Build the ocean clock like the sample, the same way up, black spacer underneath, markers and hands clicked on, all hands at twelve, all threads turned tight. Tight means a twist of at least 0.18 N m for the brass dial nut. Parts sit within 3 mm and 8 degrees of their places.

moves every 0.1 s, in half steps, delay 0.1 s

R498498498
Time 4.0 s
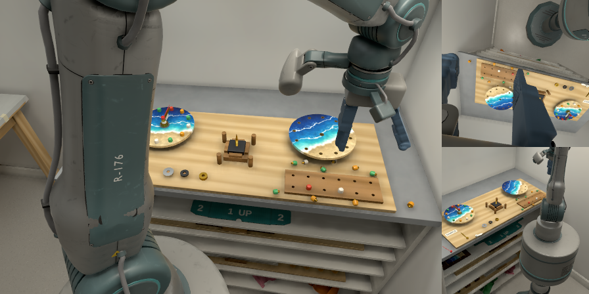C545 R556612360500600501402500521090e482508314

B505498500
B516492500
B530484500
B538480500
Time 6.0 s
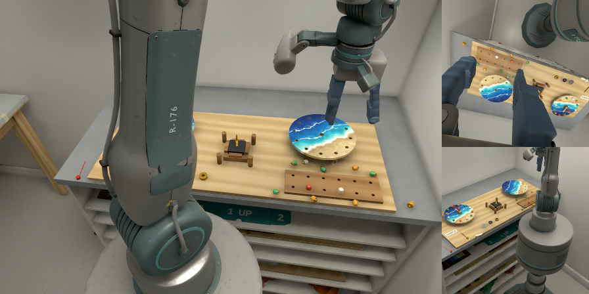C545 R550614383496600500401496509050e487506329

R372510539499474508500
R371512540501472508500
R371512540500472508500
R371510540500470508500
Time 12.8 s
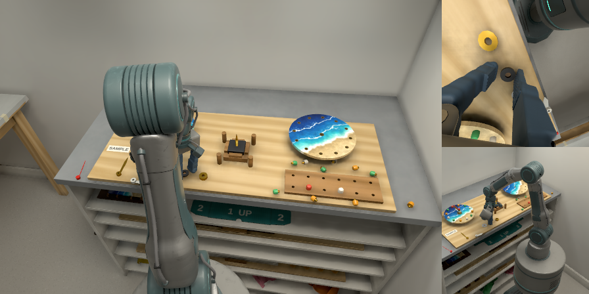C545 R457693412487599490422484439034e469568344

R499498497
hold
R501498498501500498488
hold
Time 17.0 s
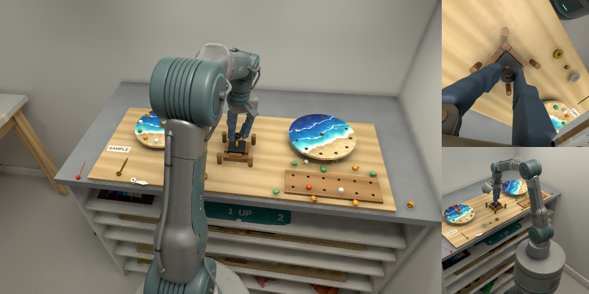C545 R501677436485599493406484470027e484574357

R498514498
R500520498
R500522500
R500518500
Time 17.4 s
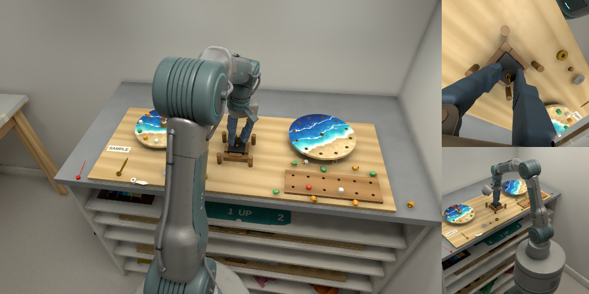C545 R501682435485599494406484470027e484575359

R498510498
R498502498
hold
hold
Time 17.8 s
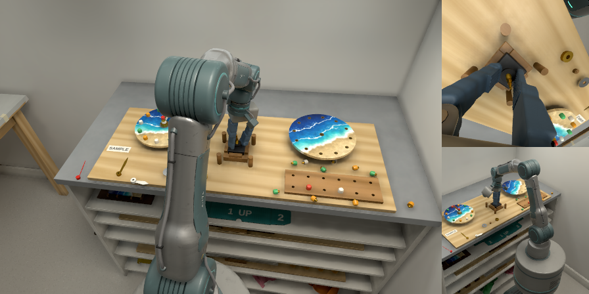C545 R501684436485599494406484470027e485575359

hold
R500498498500500500510
R500498498500500500506
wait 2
R498488498
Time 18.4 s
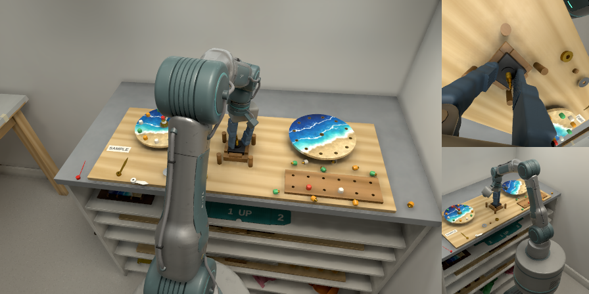C545 R501684436485599494406484470033e485575359

R498468498
R500440500505496497500
R505414503512488490500
R515392508516476483491
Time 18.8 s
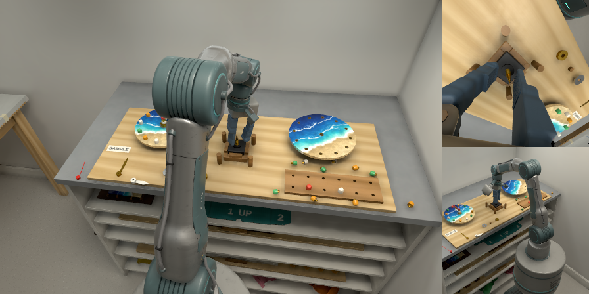C545 R501675436487599496406486468033e482572353

R528380512517462476500
R543384521511444466500
R558400528498426456500
R565426530483416452500
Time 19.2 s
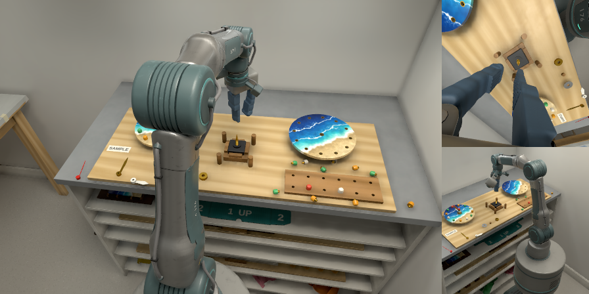C545 R508651439507600505422509438024e479569346

R564450528468414451500
R561468524455418450500
R559480524445422452500
R559494524436428454500
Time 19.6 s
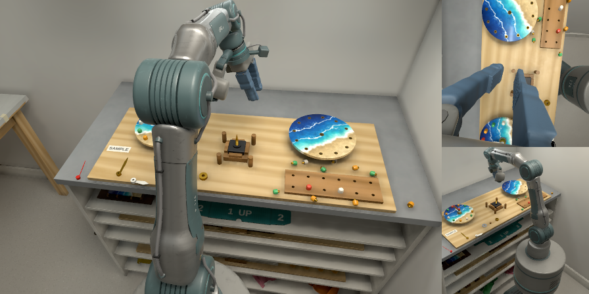C545 R521641445541591496478506403024e478573357

R558504523428434457500
R557514523421440460500
R558526522415446463500
R558548522411454469500
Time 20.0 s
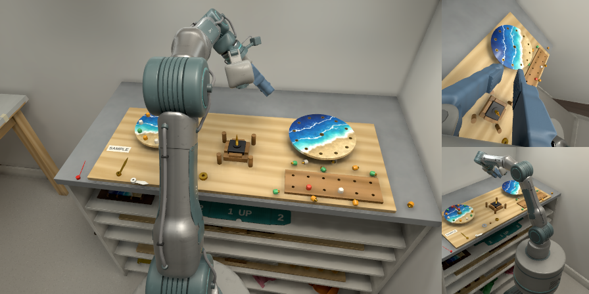C545 R534643450571568480519454413024e477582373

R560572522408462472500
R555596521413472477500
R544614516428480484500
R530614509444488490500
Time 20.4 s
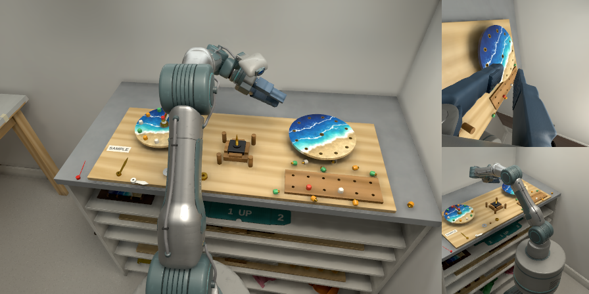C545 R546659455587536466523409465024e479600392

R519602502459492495500
R510580497477496497500
R506550495
R504524495499498502500
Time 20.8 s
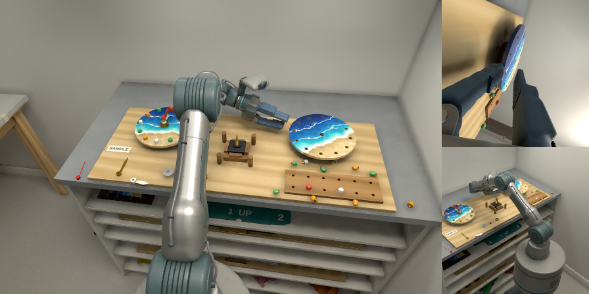C545 R549680456590523463521403491024e481612401

R502508497
hold
hold
hold
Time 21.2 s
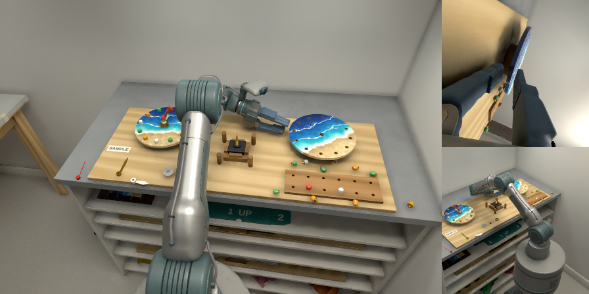C545 R550682456590523464522403491024e481612401

R502502494502500504500
R507504491504500508500
R518502487
R530500485
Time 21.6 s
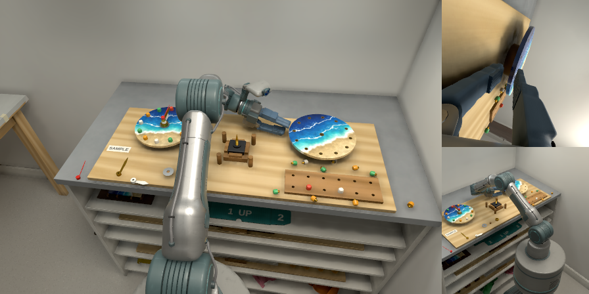C545 R552683455589527464525404490024e483611400

R534500483
R533498485
R523498488
R515500491
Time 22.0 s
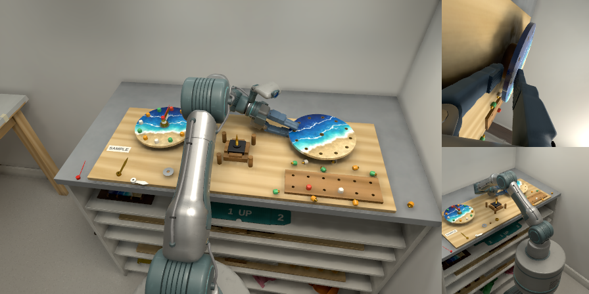C545 R558683452589527464525404490024e486610399

R505500497
R501500498
hold
R500498497502500501476
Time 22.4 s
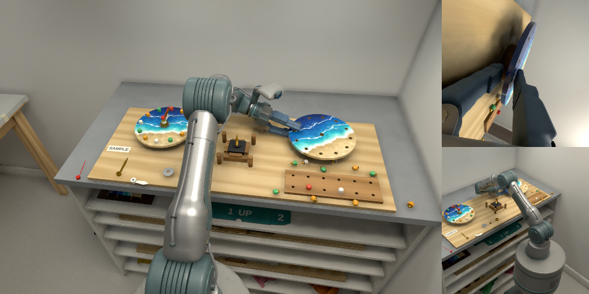C545 R559684452589527464525404490024e487610399

hold
hold
hold
hold
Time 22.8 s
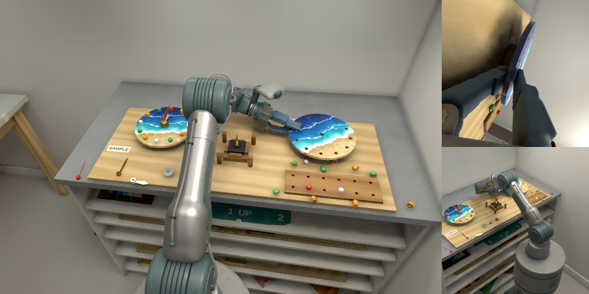C545 R559683451589526464524404490013e487610399

hold
R500494497495500491500
R500486497492500478500
R498478499488502470500
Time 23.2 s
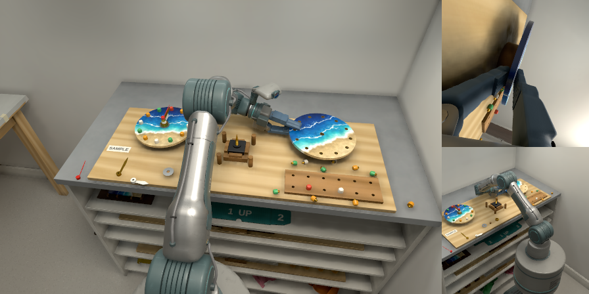C545 R560682451592516463515401494010e486613401

R498470499488502470500
R498464499493500479500
R496458495
R488442493501496498500
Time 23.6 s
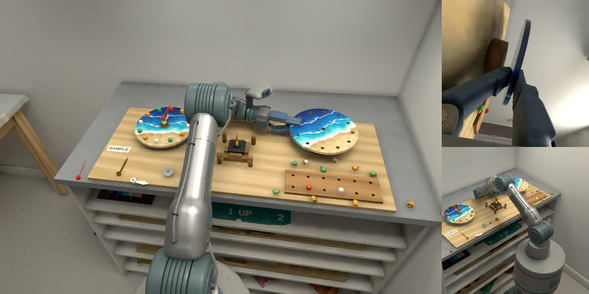C545 R559675451593500462500400500009e486615402

R476430492500494500500
R456424485498490499500
R437430479500486497500
R421442475500482497500
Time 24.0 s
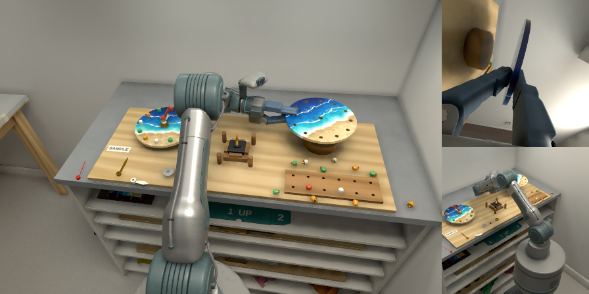C545 R551661449595500470500400499009e480601394

R415454474499480499500
R412466472499478499500
R409474473499476499500
R409482473502474499500
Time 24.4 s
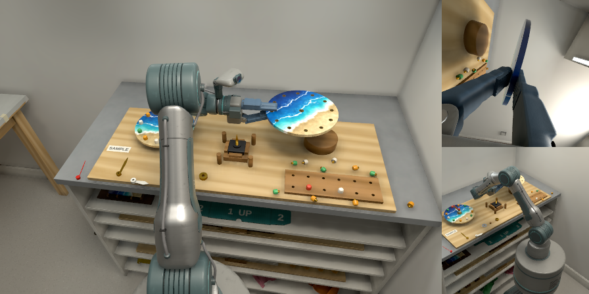C545 R532653443599500487500400500009e469589382

R407486473502472499500
R406492472499472498500
R405498471499472498500
R406508473500474500500
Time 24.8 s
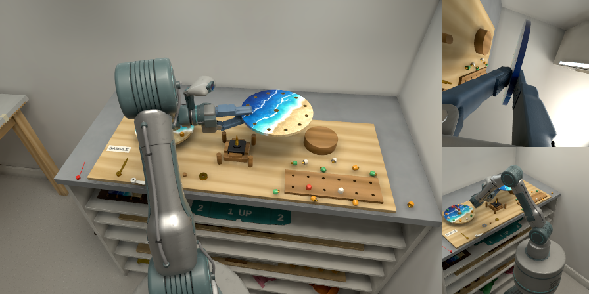C545 R511652438600500509500400500009e459581370

R408514472500476500500
R410524474499478498500
R415534475499482498500
R435546480501486498500
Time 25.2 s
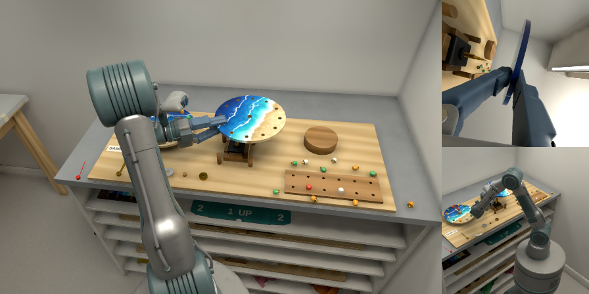C545 R492657432597500526500400500009e450579365

R459550486502490499500
R482542494500494500500
R495526497
R502512498
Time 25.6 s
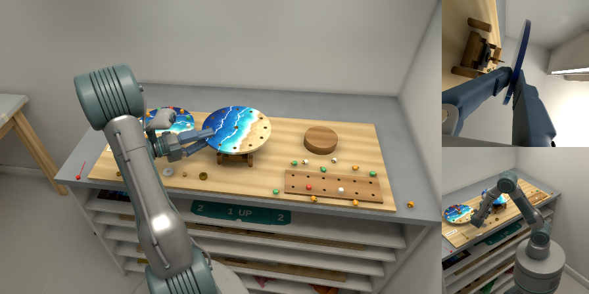C545 R486666431595500531500400500009e444583369

hold
hold
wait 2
R502496498502500498500
R503496497
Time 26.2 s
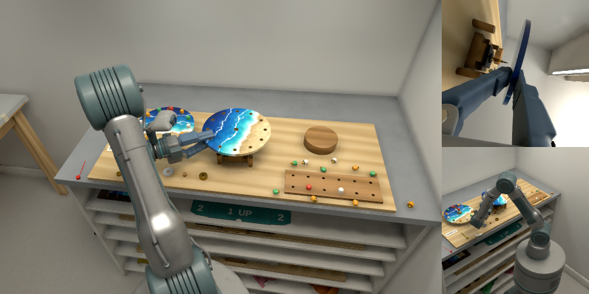C545 R486667431595500531500400500009e444584369

hold
hold
hold
R502506498
R500516498500500498500
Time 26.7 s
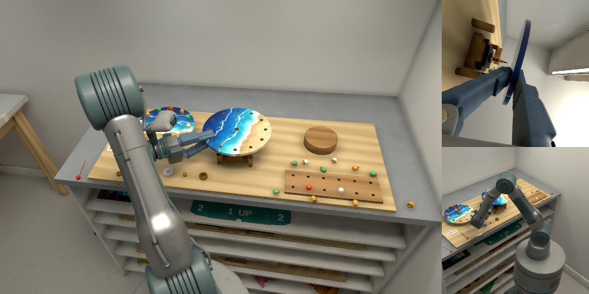C545 R486668431595500531500400500009e444584370

R500524498
R502526498
R502522498
R502516498
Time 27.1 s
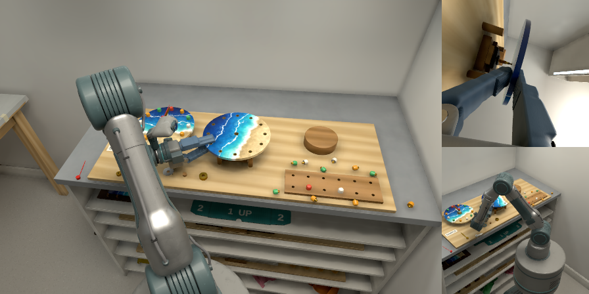C545 R486673431595500531499400500009e442588374

R502508498
R502502498
R502500498
hold
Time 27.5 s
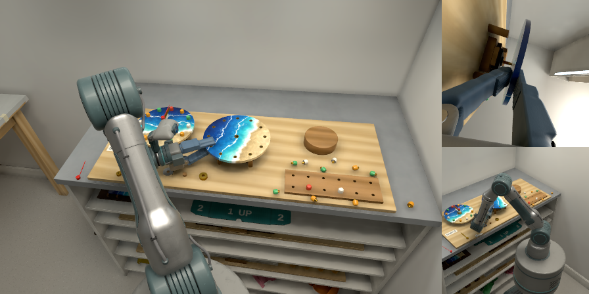C545 R486675431595500531500400500009e441589375

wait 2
R502498498
R502502498
R502506498
R502508498
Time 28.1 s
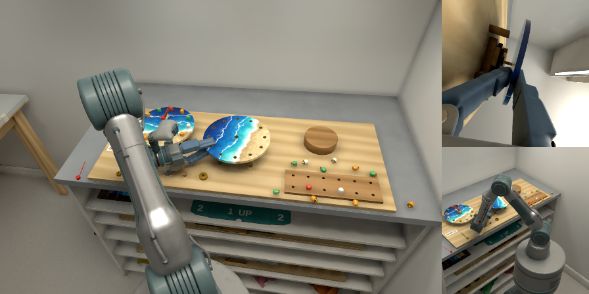C545 R486676431595500531500400500009e441590376

R502506498498500502500
R502504498499500506500
R502494498496500511500
R503484497495500515500
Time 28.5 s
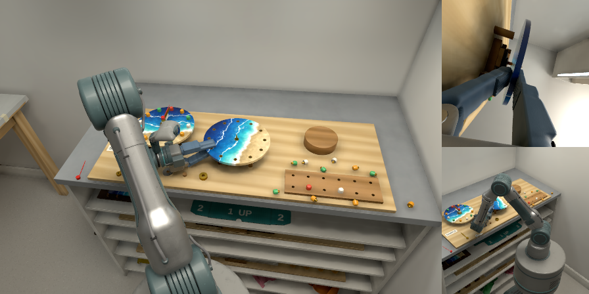C545 R486678431595505531504400502009e442588374

R503486497499500513500
R502496498
R500500500500500498500
hold
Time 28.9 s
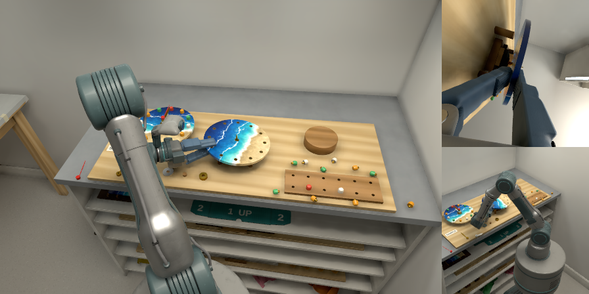C545 R486677431594513530512401504009e444585371

hold
hold
R502498498500500500526
hold
hold
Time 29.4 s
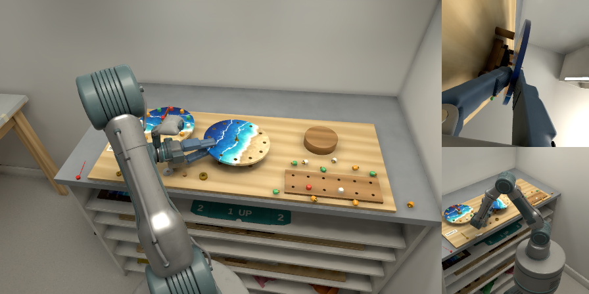C545 R486677431594513530512401504009e444585370

hold
hold
hold
R492498493
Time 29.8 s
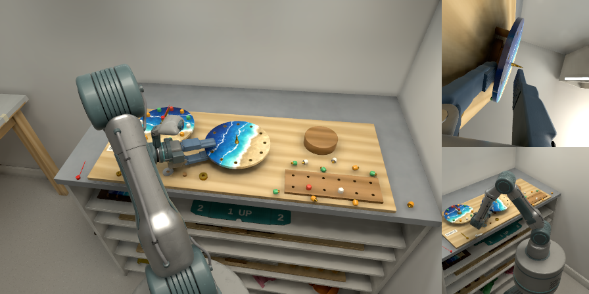C545 R486677431595512530512401504035e444585371

R475496487
R461484482503502503500
R456464475508504509500
R491446467516516517485
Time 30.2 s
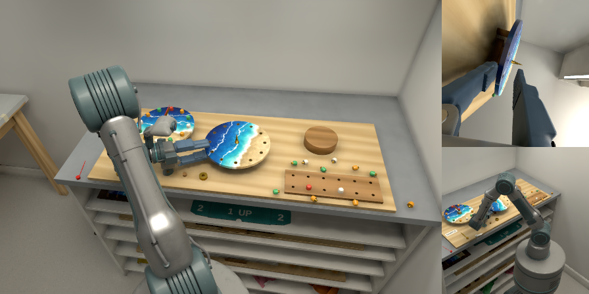C545 R479673428594514529514401502035e442582366

R552438458520536526500
R603444453523552531500
R621458452523562534500
R621474452523570535500
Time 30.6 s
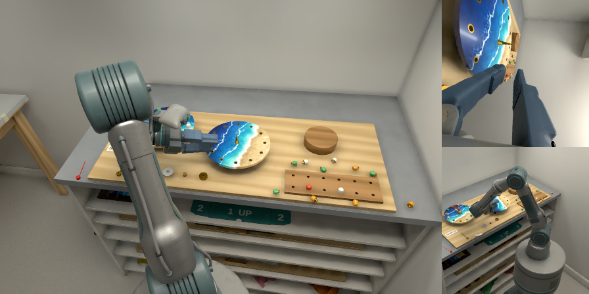C545 R495662419595533501532408478020e456573355

R621484452525574536500
R622492453528576537500
R622498452531576537500
R620502456532576534500
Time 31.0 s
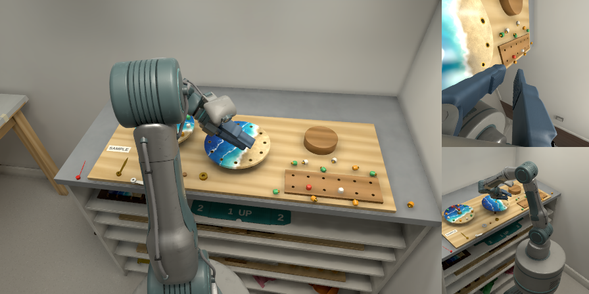C545 R521661409571561463533426442020e472571352

R619504458533576532500
R618510463534572530500
R619514465534568525500
R619518466533564522500
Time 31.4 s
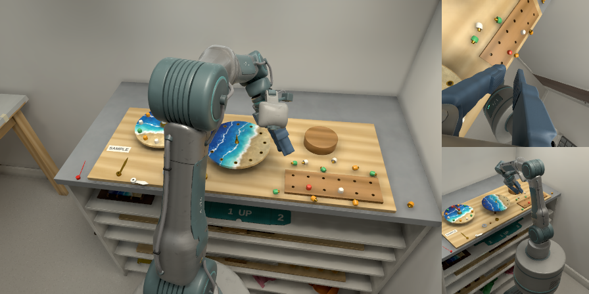C545 R546663402530583454508450414020e488573352

R617522466533560518500
R614530468529554516500
R612538469524548514500
R595552473519540512500
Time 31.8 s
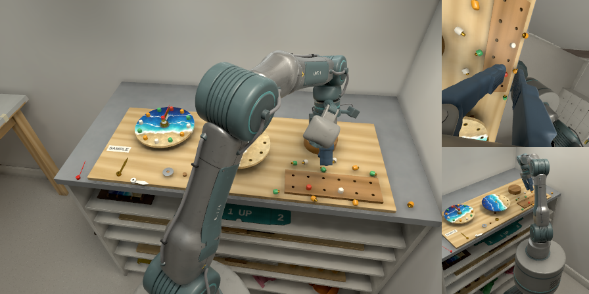C545 R572669395500594467476468408020e508579353

R567562477512530512500
R534558483505518511500
R512542489
R497522492
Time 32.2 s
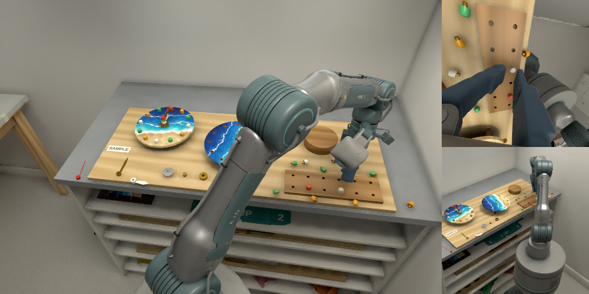C545 R582681392488596473464471411020e519585354

hold
hold
hold
hold
hold
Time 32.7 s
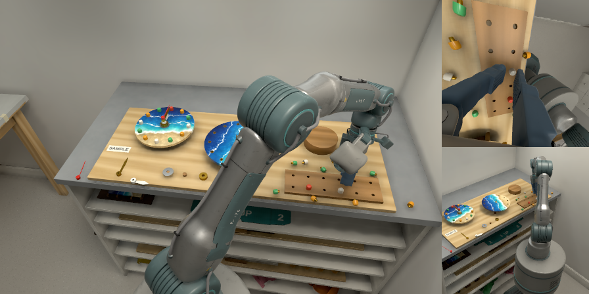C545 R582683391489596473464471411020e519585354

hold
R496498500
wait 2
R496496498
hold
R496498498
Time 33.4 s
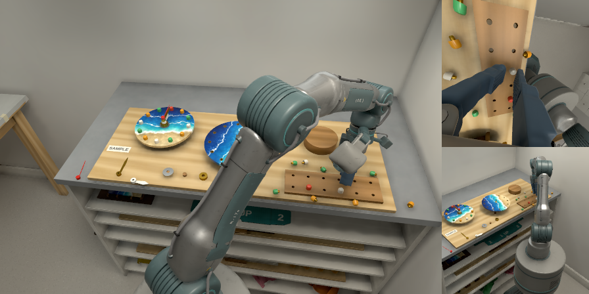C545 R581683391489596473464471411020e519585354

R492508491
R488518484
R487524482
R490524487
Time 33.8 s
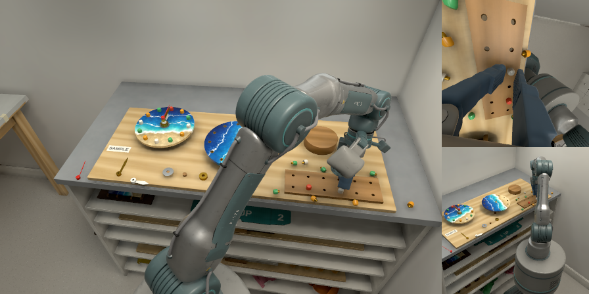C545 R580686389489596473464471411020e519584353

R494522494
R498518497
R499510498
hold
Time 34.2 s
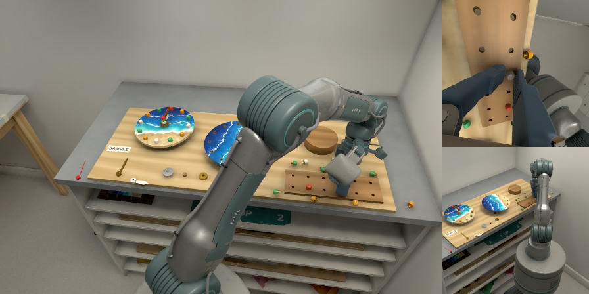C545 R579691388489596473464471411020e519585354

hold
R497496499502500499491
hold
hold
hold
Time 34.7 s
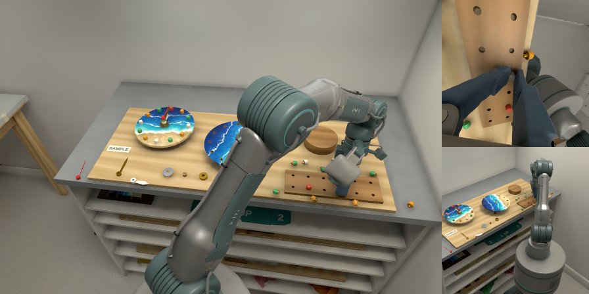C545 R579691388489596474464471411012e519585353

hold
hold
R498498497500500500510
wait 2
R497498499
R497488499
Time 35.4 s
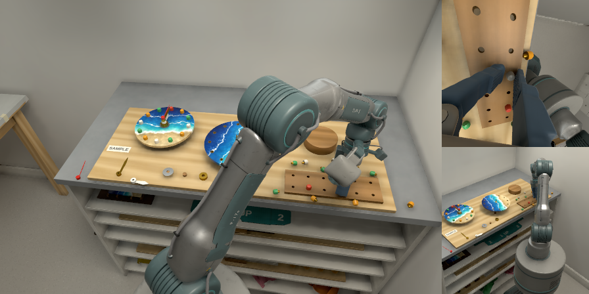C545 R579691388489596473464471411022e519585353

R497470499
R501452506
R506438517500500500497
R504452518500500500497
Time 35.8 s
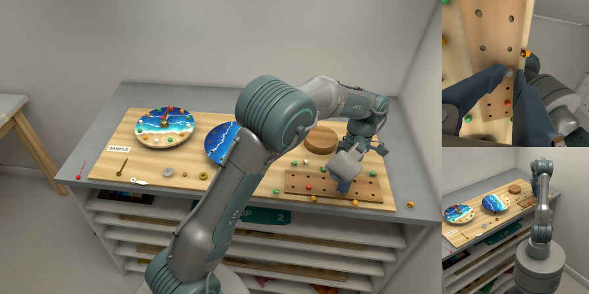C545 R580684389489596474464471411022e518584353

R500488507
R498510497
R499508494
hold
